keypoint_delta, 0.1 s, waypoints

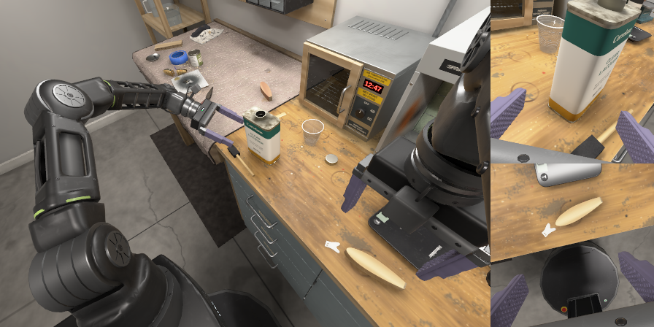R 162 332 117, 0 100 0, 57 0 -82, 110. L -99 522 566, 84 45 -29, -31 -2 -95, 110. Camera 599, -10 78 62, 99 12 0

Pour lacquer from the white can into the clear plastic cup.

R500500500 L504509499500494498505488496
